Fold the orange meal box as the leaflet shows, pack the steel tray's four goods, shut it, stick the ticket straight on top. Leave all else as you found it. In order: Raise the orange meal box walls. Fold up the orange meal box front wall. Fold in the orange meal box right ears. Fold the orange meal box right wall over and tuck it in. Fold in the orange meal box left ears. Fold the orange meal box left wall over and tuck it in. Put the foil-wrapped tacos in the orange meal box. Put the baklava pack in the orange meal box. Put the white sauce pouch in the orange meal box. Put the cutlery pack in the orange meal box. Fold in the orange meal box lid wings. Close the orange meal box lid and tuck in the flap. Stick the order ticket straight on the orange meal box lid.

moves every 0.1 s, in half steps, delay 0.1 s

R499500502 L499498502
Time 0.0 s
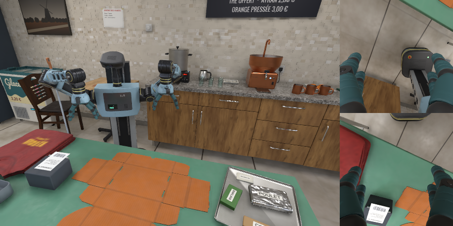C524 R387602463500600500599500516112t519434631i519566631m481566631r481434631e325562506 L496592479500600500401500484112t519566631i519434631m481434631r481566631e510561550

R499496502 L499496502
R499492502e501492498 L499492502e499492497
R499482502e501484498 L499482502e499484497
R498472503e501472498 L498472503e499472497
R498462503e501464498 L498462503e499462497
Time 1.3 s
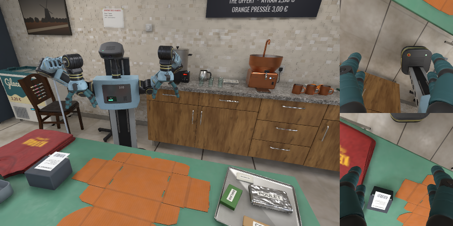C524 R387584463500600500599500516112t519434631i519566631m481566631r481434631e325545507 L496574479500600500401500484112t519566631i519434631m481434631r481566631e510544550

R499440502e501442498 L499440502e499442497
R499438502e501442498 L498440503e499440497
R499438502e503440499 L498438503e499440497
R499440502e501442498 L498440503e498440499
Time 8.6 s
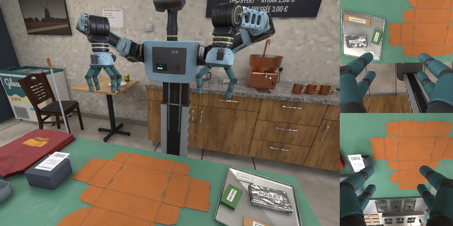C524 R437551416502599486597495475072t519457631i519545632m481545632r481455632e400492492 L536544386492599488404495528072t519543631i519455631m481455631r481545631e593493449

R465634431478498498500t500503500i500496500m500496500r500504500e495562466 L438646445482504514500t500496500i500504500m500504500r500496500
R465634431478498498500t500508499i500491499m500491499r500509499e499564464 L438646445482504514500i500505500m500505500r500495500
R465634431477498500500t500502500i500498500m500498500r500502500 L437646447482504514500t500492499i500512499m500512499r500489499
R466634434475498499500t500510499i500484498m500484498r500516498 L438646448481502516500t500500499i500501500m500501500r500499500
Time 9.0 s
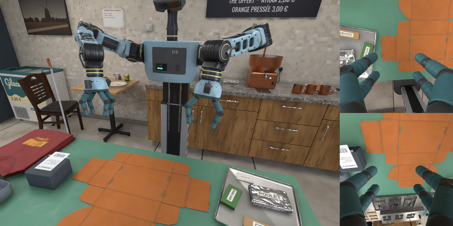C524 R431575403504596474597490477057t519464631i519537631m481537631r481464631e399504485 L525570376484596479405490530060t519538631i519461631m481461631r481539631e587504440

R466634434475498499500t500497500i500503500m500503500r500497500 L438646448481502516500t500501500
R466634434475498499500t500497500e517588461 L438648448480502513500r500504500
R466634434475498499500e525594459 L438648445480502513500
R469634436477498500500i500504500m500504500r500496500 L438648448480502513500
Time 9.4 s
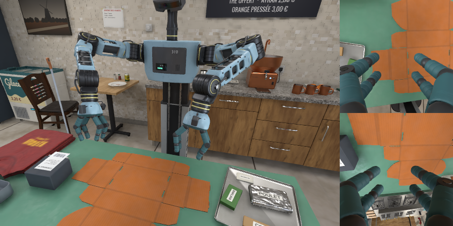C524 R426593393505593464597487480054t519464631i519534631m481534631r481466631e400514481 L516590368477593472406487532058t519537631i519463631m481463631r481537631e580513435

R470636442477498500500 L443650451480502513500e413610481
R476642455477498500500 L455654463480502513500e420614495
R483640471478500498500 L468652475480502513500e429618505
R490604486482500498500 L484614488
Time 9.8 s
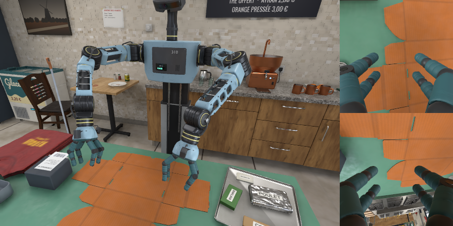C524 R421614383507589454597484483060t519462631i519538631m481538631r481462631e405530475 L507613359471589464408484535059t519538631i519463631m481463631r481538631e568529431

R496560495 L493566496489500507500
hold
hold
hold
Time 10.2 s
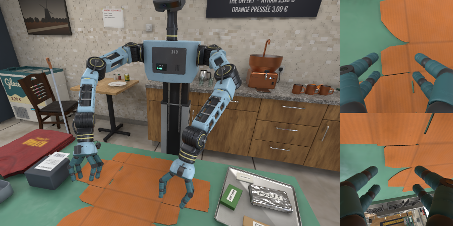C524 R420628380508585448597481484060t519462631i519538631m481538631r481462631e409540475 L505628357467585459409482536059t519538631i519463631m481463631r481538631e562540432

hold
hold
hold
R501496506 L501496506
R503496507 L500496507
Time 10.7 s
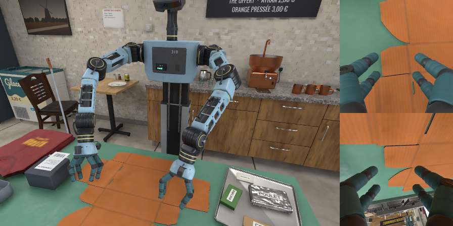C524 R420628380507585447597482484060t519462631i519538631m481538631r481462631e409540475 L505628357467585458409482536059t519538631i519463631m481463631r481538631e562540432

hold
hold
R502496504 L501496506
hold
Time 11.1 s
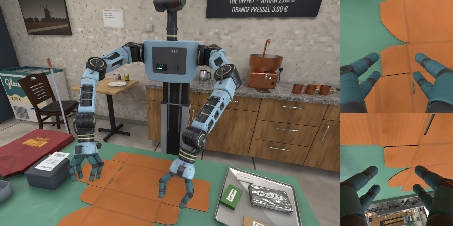C524 R420628381507585447597482484060t519462631i519538631m481538631r481462631e409540475 L505628357467585458409482536059t519538631i519463631m481463631r481538631e562540432

hold
hold
R503530499 L503530499
R505558496 L503558495
R505566496 L505566496
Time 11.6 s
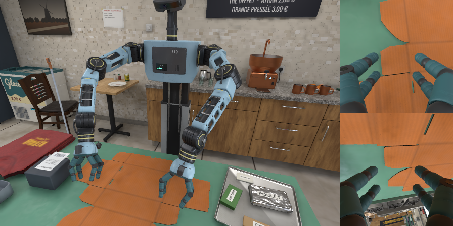C524 R420628380507585447597482484060t519462631i519538631m481538631r481462631e409541475 L505628357467585458409482536059t519538631i519463631m481463631r481538631e562540432

R503552499 L506552499
R502532504 L505532503
R503522507 L500522507
R513512510 L495512516
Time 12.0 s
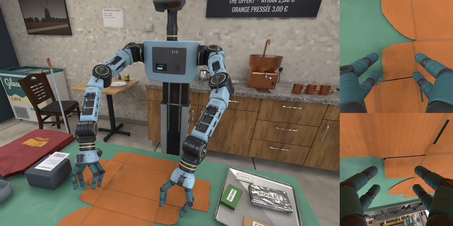C524 R421637379508585448597481484060t519462631i519538631m481538631r481462631e416550474 L505637356467585459409482536059t519538631i519463631m481463631r481538631e557550435

R522508518 L490510527
R524508529 L492508540m500499500
R523508543 L500508549m500499500
R521506558 L509508562
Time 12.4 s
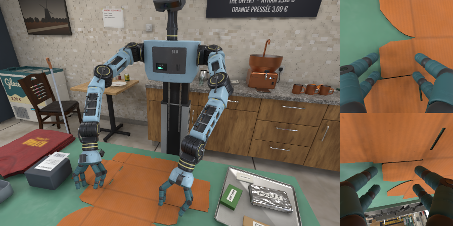C524 R423638381507585447597482484060t518461631i519538631m481538631r481462631e416549474 L504638358467584457408483537059t519538631i519463631m481462631r481538631e557549435

R520508574501500498500t502500500e449456518 L516508576e552462488
R523508587e441470531 L521510591e567474495
R525508596e432492549 L523510599m500499501e585498508
R529506601t502498501e430506560 L523508604m500498501e594518519
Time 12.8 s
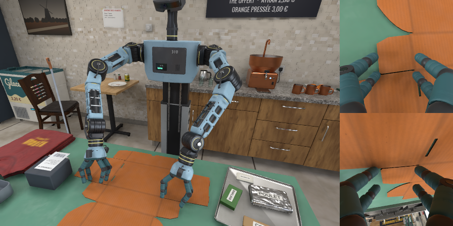C524 R426638392506585447597484484058t518464630i519538631m481538631r481462631e405542478 L507638369468584457408484537059t519538631i519463631m481464630r481538631e568541433

R529506601 L523508604m500497502e597532530
R529506598 L523508599e592542538
R527508597t501498501 L525508596m500496502e586544544
R526508591 L527508590m500496501e575544546
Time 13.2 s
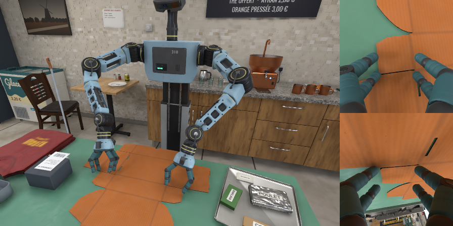C524 R429638405506585447597484484059t519463631i519538631m481538631r481462631e398542485 L509638383468585457408484537059t519538631i519463631m481463631r481538631e580545436

R525508584 L525510584e566540546
R522508575t502497500 L520510574e554536543
R518508563 L518508563e542530538
R511508542 L513508543m500495501e528522527
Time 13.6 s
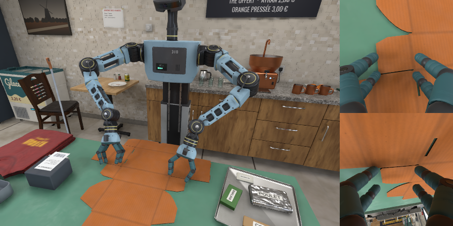C524 R433638419506585447597484485059t519462631i519538631m481538631r481462631e391544494 L513638397468585457408484537059t519538631i519463631m481463631r481538631e592551445

Lm500495500e516514517
hold
R502508508
hold
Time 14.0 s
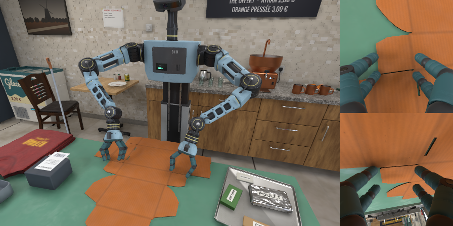C524 R434638422506585447597483485059t519462631i519538631m481538631r481462631e390544496 L514638401468584457409483537059t519538631i519463631m481463631r481538631e594553446

hold
R511468524493490507500t500505500i500494500m500494500r500506500 L493484503510498495500t500494500i500506500m500504501r500494500e493500496
R524436545483480520500t500512500i500488500m500488500r500512500 L484462499518496490500t500488500i500512500m500511501r500488500e483490485
R543424574471464539500i500488500m500488500r500512500 L461450495526496485500t500488500m500512500r500488500
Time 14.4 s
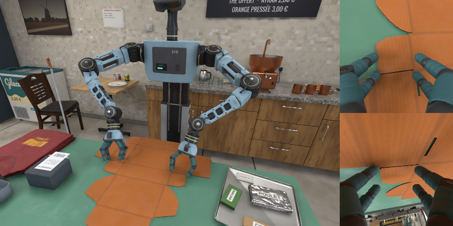C524 R435638423506585447598484486059t519462631i519537631m481537631r481463631e390544496 L514638401468585458408483536058t519537631i519463631m481463631r481537631e594553446

R560440604466454552500t499512500i500488500m500488500r500512500 L443450493528496482500t500493500i500510500m500512500r500489500
R574462624461450563500t500503499i500494499m500494499r500506499 L427464492529496480500t500492498i500512497m500512497r500488497
R581476631461450567500t500512496i500481494m500481494r500519494 L419474490529496480500t500497500i500504500m500504500r500496500
R585482633462452573500t500503499i500495499m500495499r500505499e531580503 L416484488529496480500t500490498i500514496m500514496r500487496
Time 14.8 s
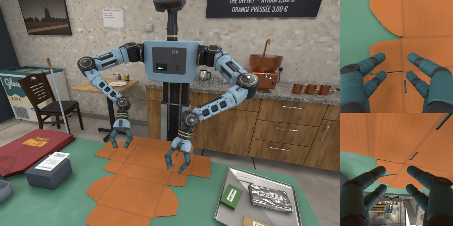C524 R443628439498575433599513512032t519476631i519524631m481524631r481476631e387546504 L506631399478593472406488531030t519524630i519478631m481478631r481522630e582551439

R586484634462456576500t500513497i500482494m500482494r500518494e545602507 L414490487527496479500t500501501i500499501m500500501r500501501
R585484635465460579500t500499503i500505503m500504503r500496503e562618515 L416502488527496479500i500497501m500497501r500503501
R584486637466464580500t500505499i500492498m500492498r500508498e574630532 L422514489527496479500t500504501
R586490638469468584500t500495502i500509503m500509503r500491503e590634549 L439536493526496481500
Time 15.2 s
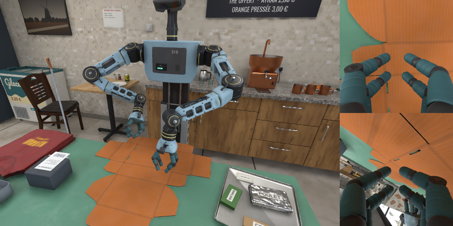C524 R454625457491560421583549527010t519485629i519511628m481511628r481489628e392558504 L494630397488598485404493528025t519521631i519481630m481481630r481519630e567551436

R589500633472472586500m500507502e603632566 L455552496523496481500m500498500
R596528611473476589500e622626576 L477556500516496486500
R602560582476480588500e637614583 L492548502
R605590551480486582500i500502501r500498501e648596585 L501542503
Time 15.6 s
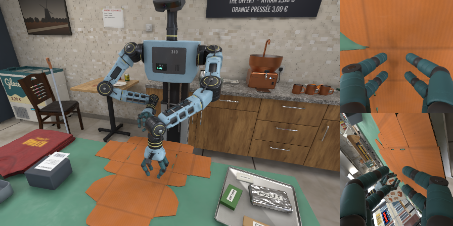C524 R469626478481537409542587527022t519480631i519519630m481519631r481481630e412583516 L486638396499600500403499525030t519523631i519477631m481477631r481523631e542555440

R599602526486490569500e644572583 L503536502
R568586504493494545500e606542564
R533562485497496524500e559520537 L503518502
R505540473e521506511
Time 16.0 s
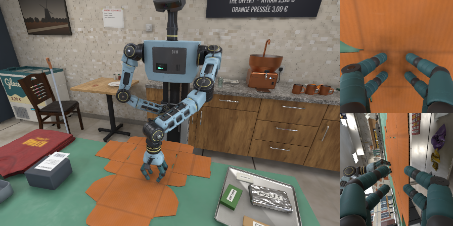C524 R483640482475520405507598519024t519480631i519520631m481520631r481480631e431592527 L486641397500600499403500525030t519523631i519477631m481477631r481523631e539556442

R493528462
R489520453
R486516447503500499500t500504500i500495500m500495500r500505500
R489510458
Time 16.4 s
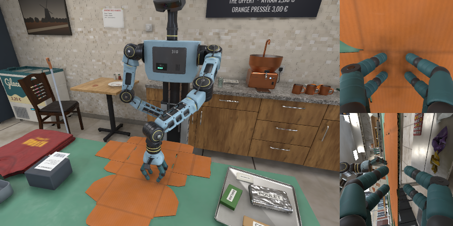C524 R483644477475520405505598519024t519480631i519520631m481520631r481480631e432592526 L486641397500600499403500525030t519523631i519477631m481477631r481523631e539556442

R493506474t500504500i500495500r500505500
Rt500504500i500495500m500495500r500505500 Lt500501501m500501501
Rt500504500i500495500m500495500r500505500 Lr500501501
Rt500504500i500495500m500495500r500505500
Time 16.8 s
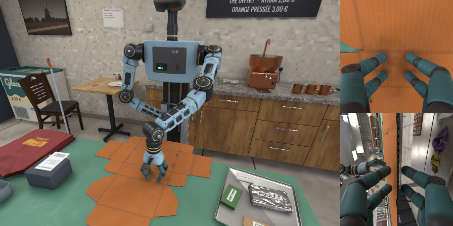C524 R481645472475520405505598520014t519485631i519515631m481515631r481485631e431592524 L486641397500600499403500525030t519523631i519477631m481477631r481523631e539556442

R501500498t500504500i500495500m500495500r500505500
Rt500504500i500495500m500495500r500505500
Rt500504500i500495500m500495500r500505500 Lm500501501r500501501
Rt500504500i500495500m500495500r500500499
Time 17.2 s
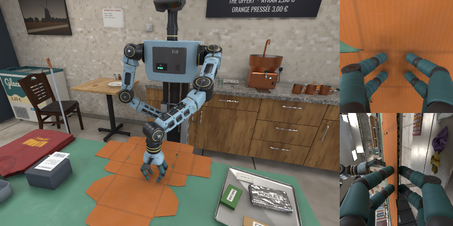C524 R481645472475521405505598520003t519490631i519509631m481509631r481490631e431592524 L486641397500600499403500525030t519523631i519477631m481477631r481523631e539556442

Rt500501500i500498499m500498499r500503499
Rt500510495i500484491m500484491r500518491 Lt500502500
Rt500519488i500471480m500471480r500532480 Lr500501501
Rt500525483i500463471m500463471r500538471
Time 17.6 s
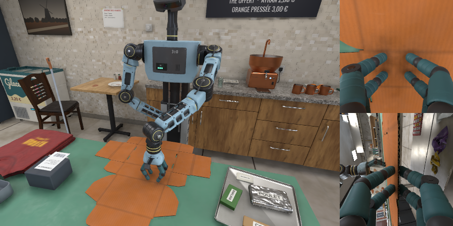C524 R481645472475521405505598520000t519493630i519506631m481506630r481493631e431592524 L486641397500600500403500525030t519523631i519477631m481477631r481523631e539556442

Rm500464472
Rt500523486
Rt500522486
hold
Lt500501501
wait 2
R502474501522502495500t500519489i500469477m500469477r500531478
R503446499545502488500t500516491i500472481m500472481r500528482 Lt500501500
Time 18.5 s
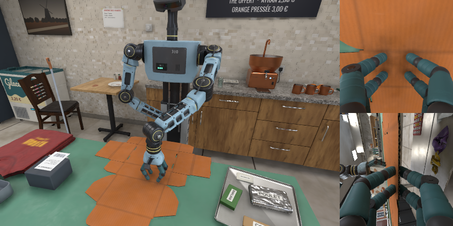C524 R481645472475521405505598520000t519494629i519506630m481506630r481493630e431592524 L486641397500600500403500525030t519523631i519477631m481477631r481523631e539556442

R501424494563502482500t500514493i500475484m500475484r500525485
R500418488569500479500t500512494i500477486m500477486r500523487e429472489 Lm500501501
R497418482571500481500i500478487m500478487r500522488e443474481 L503518499500500500500
R495416474571500481500t500511495i500479488m500479488r500521489e458478474
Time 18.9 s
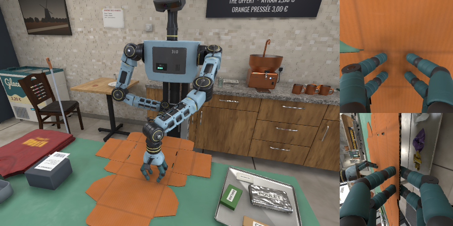C524 R481634471478556420515583554000t519493630i519507631m481507631r481493630e419588523 L486641397500600500403500525030t519523631i519477631m481477631r481523631e539556442

R491402461571500481500t500510495i500480488m500480488r500520489e474482463
R488386448571500481500r500519490 Lt500500501
R485374434568498481500t500509496i500480489m500480489r500518491
R481372420563498482500r500517491
